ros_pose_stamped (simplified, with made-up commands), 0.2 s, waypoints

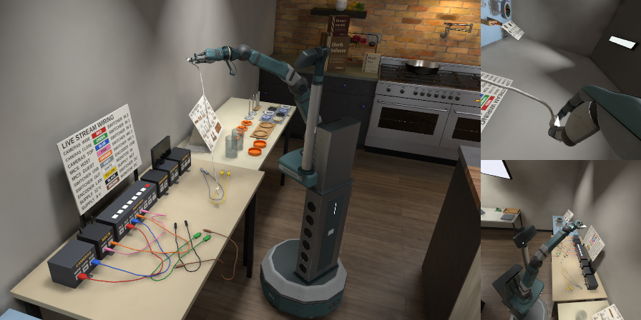R 272 647 1593, 71 63 -32, -47 76 45, 7, tips 16 31 124, 16 60 125, 7 45 62. Base. Camera -1245 1552 2043, 69 -54 -48, -61 -79 3
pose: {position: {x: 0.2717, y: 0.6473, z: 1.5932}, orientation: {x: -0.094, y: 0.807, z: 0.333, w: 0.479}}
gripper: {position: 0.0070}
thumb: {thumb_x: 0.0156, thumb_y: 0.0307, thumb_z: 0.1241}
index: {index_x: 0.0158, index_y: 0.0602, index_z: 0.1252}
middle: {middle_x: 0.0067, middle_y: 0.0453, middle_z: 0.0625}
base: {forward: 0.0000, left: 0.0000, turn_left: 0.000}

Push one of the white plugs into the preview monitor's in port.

pose: {position: {x: 0.3335, y: 0.6487, z: 1.5674}, orientation: {x: -0.066, y: 0.820, z: 0.298, w: 0.485}}
gripper: {position: 0.0000}
thumb: {thumb_x: 0.0188, thumb_y: 0.0568, thumb_z: 0.1141}
index: {index_x: 0.0204, index_y: 0.0346, index_z: 0.1142}
middle: {middle_x: 0.0067, middle_y: 0.0453, middle_z: 0.0624}
base: {forward: 0.0002, left: 0.0000, turn_left: 0.000}
